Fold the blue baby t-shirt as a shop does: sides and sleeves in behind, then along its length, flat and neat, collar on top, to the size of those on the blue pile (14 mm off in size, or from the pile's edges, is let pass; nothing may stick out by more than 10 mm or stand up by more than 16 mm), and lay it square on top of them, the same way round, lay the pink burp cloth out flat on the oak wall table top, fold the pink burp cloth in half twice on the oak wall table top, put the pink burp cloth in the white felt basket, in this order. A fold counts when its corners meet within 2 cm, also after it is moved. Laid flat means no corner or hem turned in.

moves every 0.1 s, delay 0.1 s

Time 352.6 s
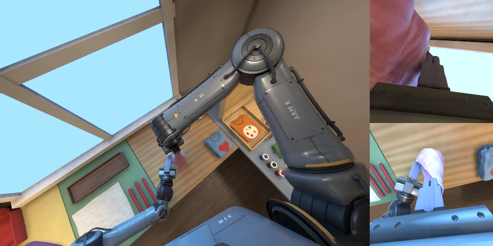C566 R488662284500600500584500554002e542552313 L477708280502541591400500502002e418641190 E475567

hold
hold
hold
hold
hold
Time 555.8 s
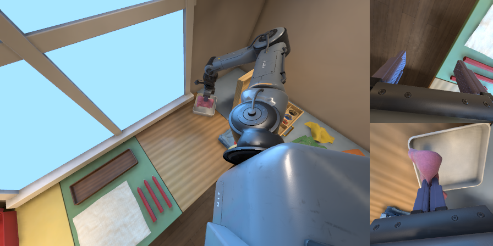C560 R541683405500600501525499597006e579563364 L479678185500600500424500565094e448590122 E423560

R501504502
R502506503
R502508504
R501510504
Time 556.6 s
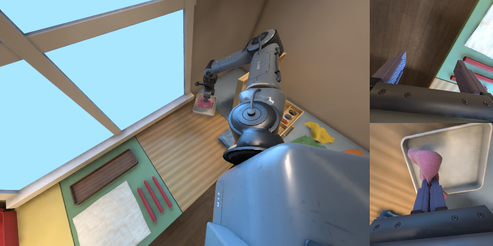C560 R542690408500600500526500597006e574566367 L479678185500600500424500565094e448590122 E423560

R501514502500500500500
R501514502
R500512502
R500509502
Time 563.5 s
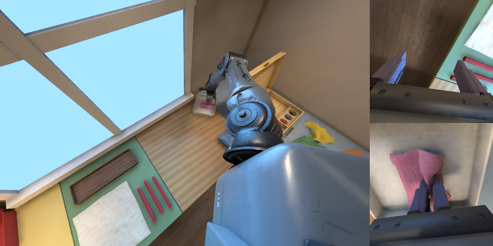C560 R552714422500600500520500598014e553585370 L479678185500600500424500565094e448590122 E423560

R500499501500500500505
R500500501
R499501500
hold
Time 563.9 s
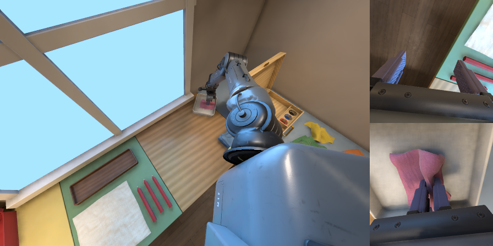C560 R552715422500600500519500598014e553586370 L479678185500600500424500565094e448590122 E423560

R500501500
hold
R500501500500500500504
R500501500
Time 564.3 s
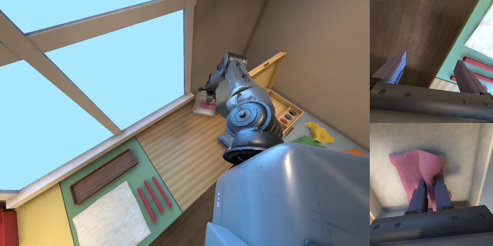C560 R552715422500600500519500598023e553586370 L479678185500600500424500565094e448590122 E423560

R500501500500500500505
R500501500
R500502500500500500504
hold
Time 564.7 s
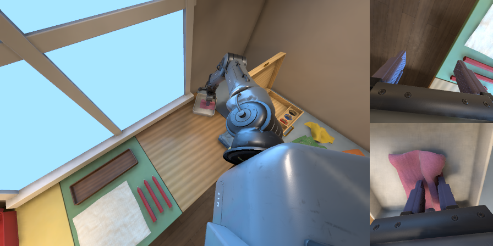C560 R552715422500600500520500598028e553586370 L479678185500600500424500565094e448590122 E423560

R499502498500500500505
hold
R500501499499500500504
R500502499
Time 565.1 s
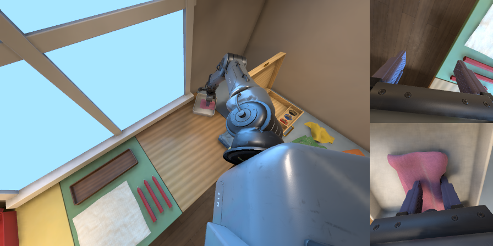C560 R552715422500600501520499598041e552587370 L479678185500600500424500565094e448590122 E423560

R500502499500500500504
hold
R500500500500500500505
R500501500
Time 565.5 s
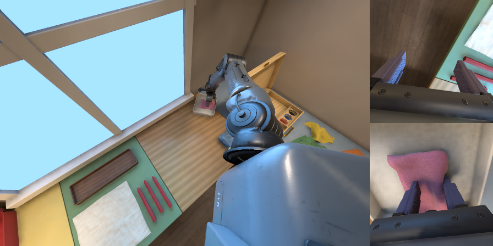C560 R552716422500600500520500598050e552587370 L479678185500600500424500565094e448590122 E423560

R500502500
hold
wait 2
R500501500
R500502500
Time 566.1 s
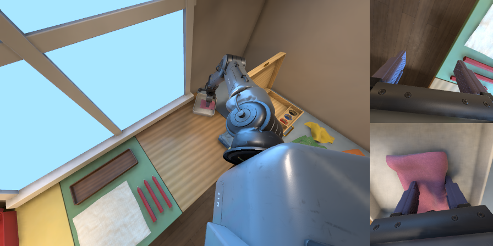C560 R552716422500600500520500598050e552587370 L479678185500600500424500565094e448590122 E423560

hold
R500502500
hold
hold
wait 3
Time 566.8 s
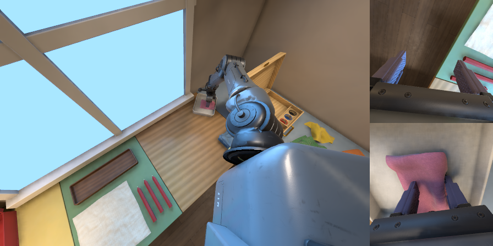C560 R552716422500600500520500598050e552588370 L479678185500600500424500565094e448590122 E423560

R500502499500500500504
hold
R499502499501500500508
R499502498
R499502497500499500504
hold
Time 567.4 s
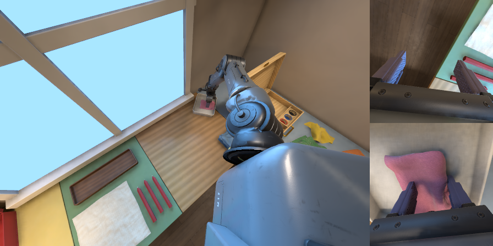C560 R552716422500600500520500598062e552588370 L479678185500600500424500565094e447590122 E423560

R499502497500500500504
hold
R499503497500500500505
hold
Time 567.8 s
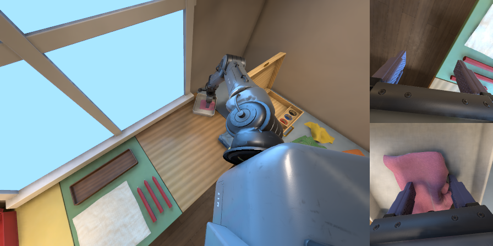C560 R552716422500600500519500598065e552587370 L479678185500600500424500565094e448590122 E423560

R499502497
hold
R499502497500500500504
hold
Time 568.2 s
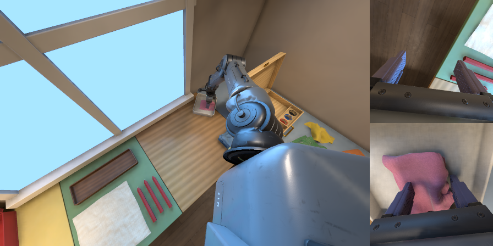C560 R552716422500600500519500598070e552587370 L479678185500600500424500565094e448590122 E423560

R499502498500500500504
R498502498
R498502497500500500505
hold
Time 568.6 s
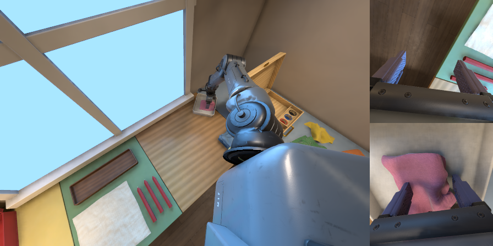C560 R551716421500600500519500598082e552587370 L479678185500600500424500565094e447590122 E423560

R499503498
hold
R499502498500500500504
R499502497
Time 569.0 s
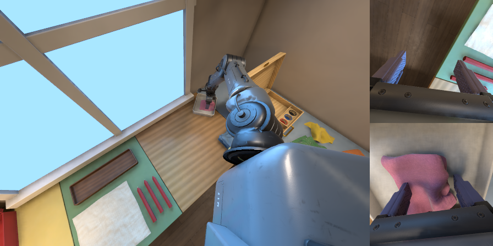C560 R551717421500600500519500598086e552587370 L479678185500600500424500565094e447590122 E423560

R499502497501500500504
hold
R499502497500500500504
hold
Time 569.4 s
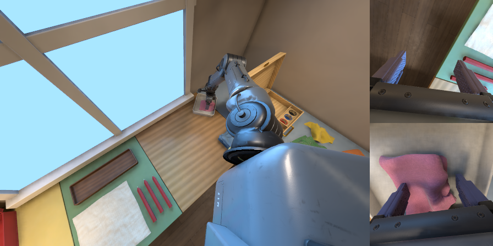C560 R551717421500600500519500598093e552587370 L479678185500600500424500565094e447590122 E423560

hold
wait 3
R500500498
R500498498
R500496499
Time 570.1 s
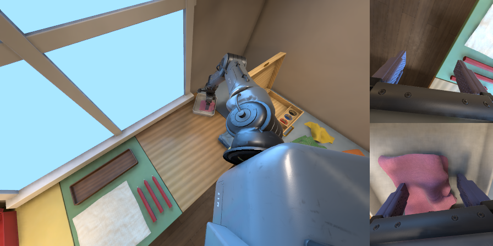C560 R551716420500600500519500598093e552586370 L479678185500600500424500565094e448590122 E423560

R501493501
R501491501
R501490500
R500490500
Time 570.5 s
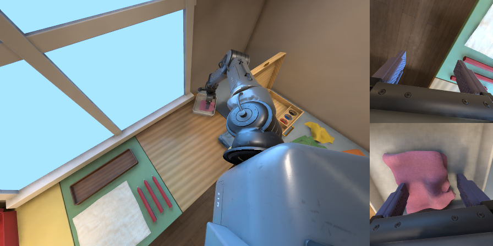C560 R551713420500600500519500598093e554584370 L479678185500600500424500565094e448590122 E423560

R500489499
R501487497
R503485495
R504486493
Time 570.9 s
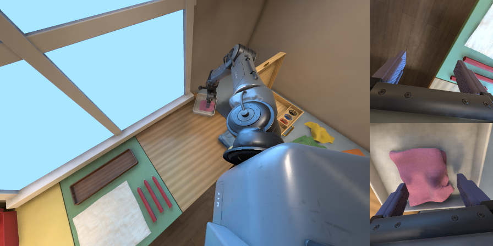C560 R552707419500600500519500598093e560577370 L479678185500600500424500565094e448590122 E423560

R504488491
R504491490500501500500
R505494490500502500500
R504496490499502500500
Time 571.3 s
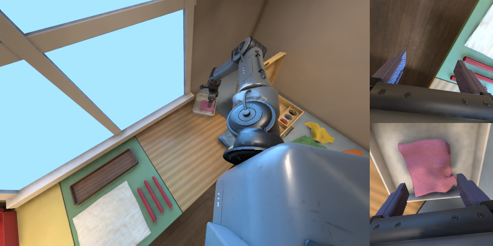C560 R553703416500600501520499598093e565573370 L479678185500600500424500565094e448590122 E423560

R504497490499502500500
R504498490500502500500
R505498491500502500500
R504499492500502500500
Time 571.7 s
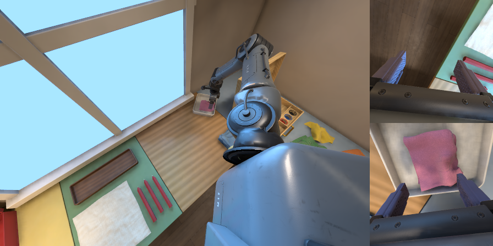C560 R555701411500600500523500597093e568570369 L479678185500600500424500565094e448590122 E423560

R503500493500502500500
hold
hold
hold
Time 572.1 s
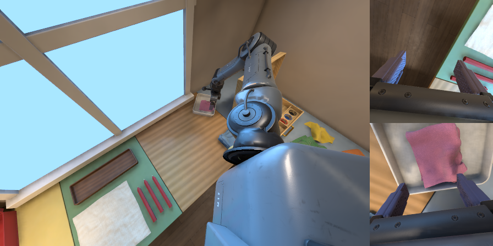C560 R556701409500600500525500597093e570568368 L479678185500600500424500565094e448590122 E423560

R501499494
R502498488
R503498485
R502498482
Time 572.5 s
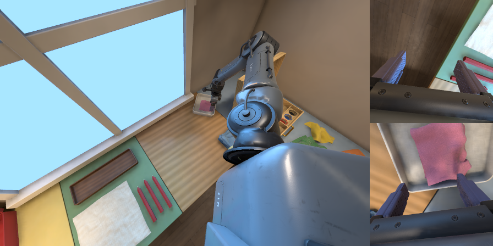C560 R557701406500600500525500597093e572567368 L479678185500600500424500565094e448590122 E423560

R502497479
R503497477
R503497475
R503497473
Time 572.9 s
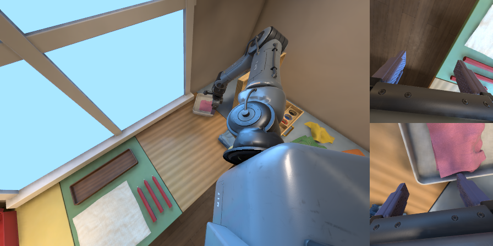C560 R558699394500600500525500597093e577562365 L479678185500600500424500565094e447590122 E423560

R503498473
R504499472
R503498473
R503498473
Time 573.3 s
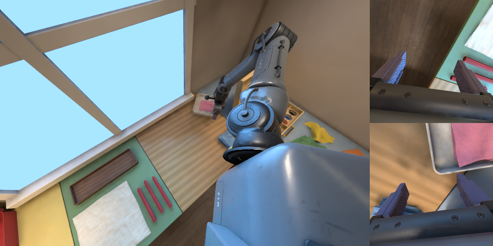C560 R559698382500600500525500597093e580558363 L479678185500600500424500565094e447590122 E423560

R503499474
R502499476
R502499478
R501499480
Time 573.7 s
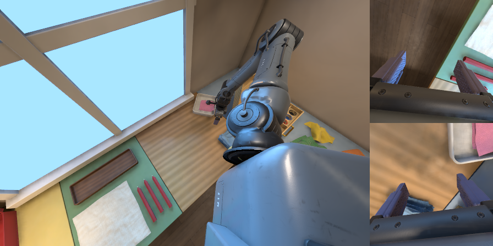C560 R560698371500600500525500597093e582556362 L479678185500600500424500565094e447590122 E423560

R501500483
R501500487
R501500493
hold
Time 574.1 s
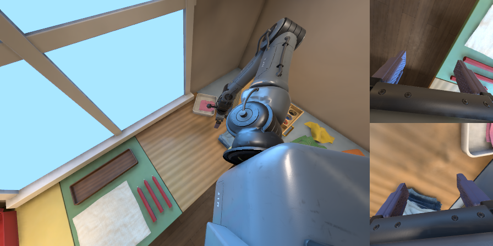C560 R561698366500600500525500597093e582556362 L479678185500600500424500565094e447590122 E423560

hold
hold
R496500499
R491500497
R487501496
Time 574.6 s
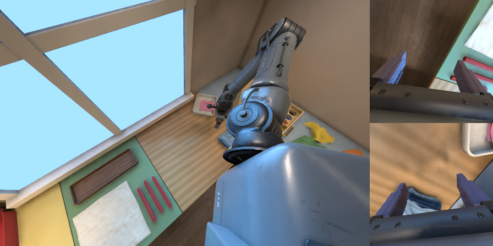C560 R560698365500600500525500597093e582556362 L479678185500600500424500565094e448590122 E423560

R484501495
R482501494e498507502
R481501494
R480501494
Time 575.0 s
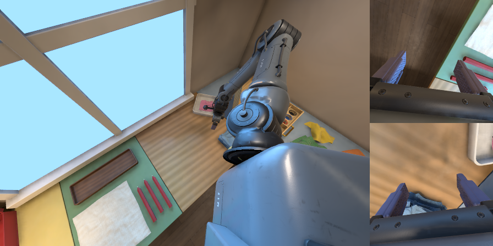C560 R552698363500600500525500597093e580559363 L479678185500600500424500565094e447590122 E423560

R480501494
R481501494
R483501494
R486501496
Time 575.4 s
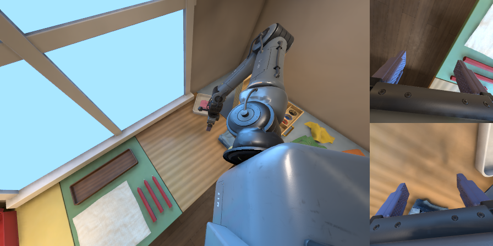C560 R544699360500600500525500597093e577561365 L479678185500600500424500565094e448590122 E423560

R490500497
R495500498
hold
hold
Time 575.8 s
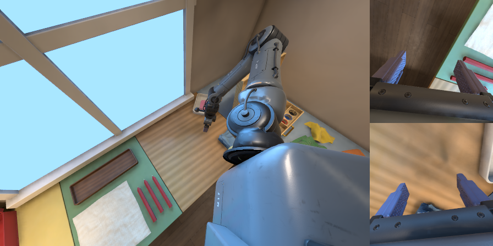C560 R540699359500600500525500597093e575562366 L479678185500600500424500565094e448590122 E423560

hold
R498499508
R496498517
R495498524
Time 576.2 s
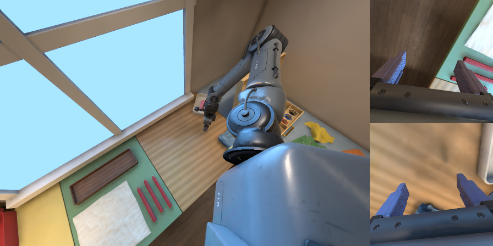C560 R540698363500600500525500597093e575562366 L479678185500600500424500565094e448590122 E423560

R494498528500500500496
R494498531
R494498533500500500494
R495498535
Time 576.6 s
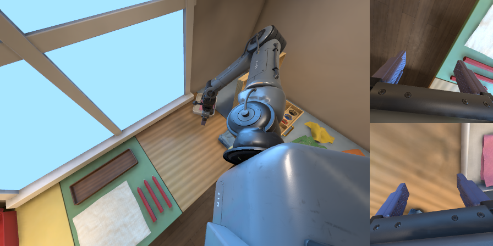C560 R537698374500600500525500597090e574563366 L479678185500600500424500565094e448590122 E423560

R495499537
R496500537500501500500
R497500537501501500494
R499500536
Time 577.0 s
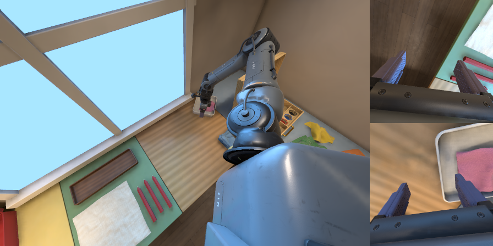C560 R535697393500600500526500596081e570566368 L479678185500600500424500565094e448590122 E423560

R499502535500500500496
R500504534
R501505532500500500497
R502505530
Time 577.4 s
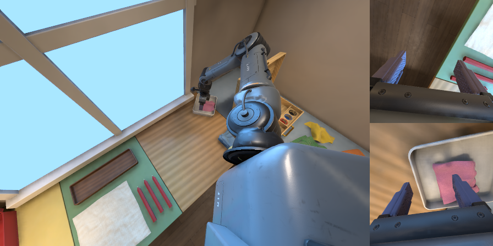C560 R536699408500600499526500596074e564570370 L479678185500600500424500565094e448590122 E423560

R502506527501500500497
R502506524
R503506521
R503505517
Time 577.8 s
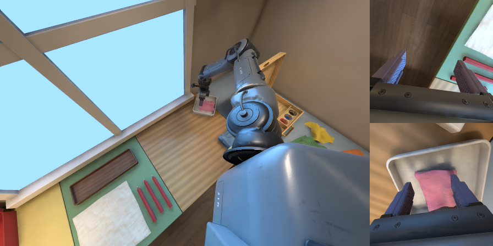C560 R536701417500600500526500596071e560575371 L479678185500600500424500565094e447590122 E423560

R503505513
R502503508
hold
hold
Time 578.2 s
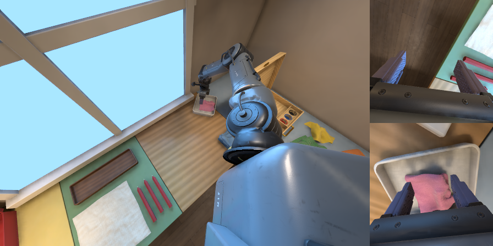C560 R537703422500600500526500596071e556579371 L479678185500600500424500565094e447590122 E423560

hold
R503501497500500500491
R506502494500500500481
R509502492
R510503491500500500467
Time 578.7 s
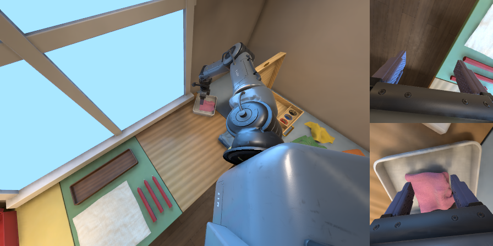C560 R539703421500600500526500596071e557578371 L479678185500600500424500565094e448590122 E423560

R511504491
R511505490500500500468
R511505490
R510506490500500500486
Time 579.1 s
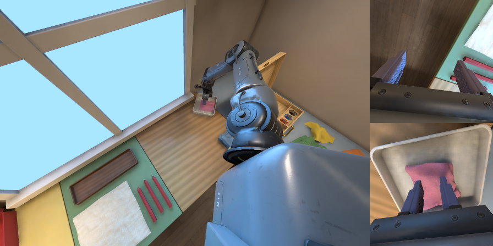C560 R543705417500600500526500596026e560576370 L479678185500600500424500565094e447590122 E423560

R509507491
R509508492500500500496
R508509493
R506510494500500500494
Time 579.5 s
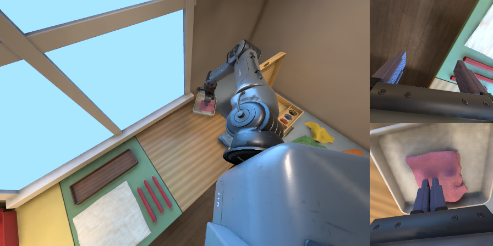C560 R547708413500600500526500596006e561575370 L479678185500600500424500565094e447590122 E423560

R504510495
R503509497
R502508499
R501507500
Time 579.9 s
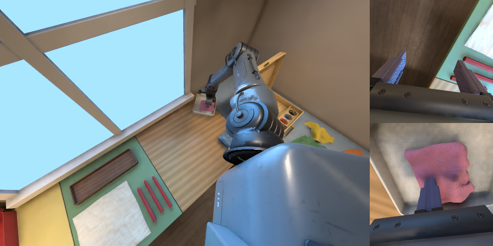C560 R549712411500600500526500596000e560578370 L479678185500600500424500565094e447590122 E423560

R500506500
R499505500
R500504500
R500503500
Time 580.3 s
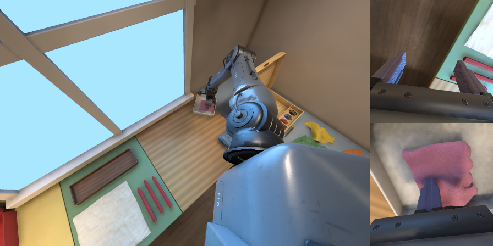C560 R550715411500600500526500596000e558580370 L479678185500600500424500565094e447590122 E423560

R500503500
hold
R500501500
hold
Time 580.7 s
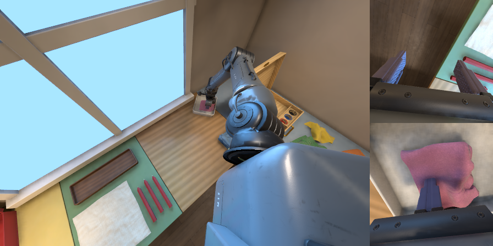C560 R550716411500600500526500596000e558581370 L479678185500600500424500565094e447590122 E423560

hold
hold
R500501500
R500502500
R500503500
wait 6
R500502500
hold
R500502501
R501502502
R501502503
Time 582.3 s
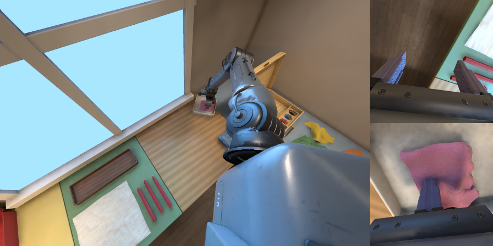C560 R550716411500600500526500596000e557581370 L479678185500600500424500565094e447590122 E423560

R501501504
R501501505
R501502504
R502501504
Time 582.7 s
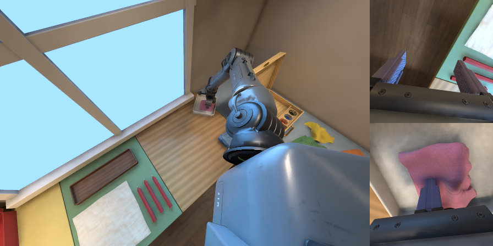C560 R550716412500600500526500596000e557582370 L479678185500600500424500565094e447590122 E423560

R502501504
R502501504
R501501504500500500500
R501502503
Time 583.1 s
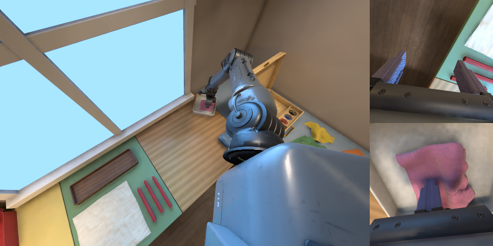C560 R550716413500600500526500596000e557582370 L479678185500600500424500565094e448590122 E423560

R501502502
R501501502
R501502502
hold
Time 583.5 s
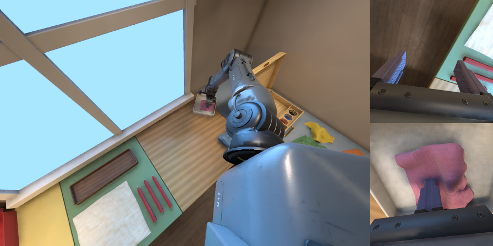C560 R551717414500600499526501596000e556583370 L479678185500600500424500565094e448590122 E423560

hold
hold
hold
Le502504498
R501501501
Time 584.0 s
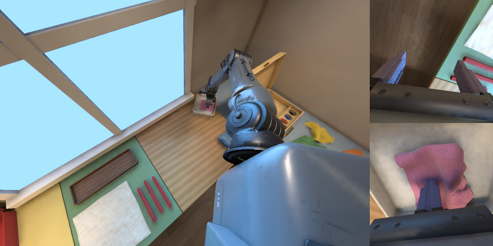C560 R551716414500600499526501596000e556583370 L479678185500600500424500565094e448590122 E423560

R501499501
R500497501
R500495500
R500495500
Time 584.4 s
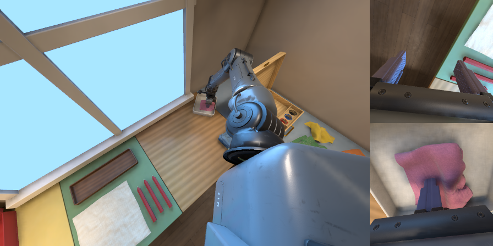C560 R551715414500600500526500597000e557582370 L479678185500600500424500565094e448591122 E423560

R500495500
R499495499
R499496497
R500497494
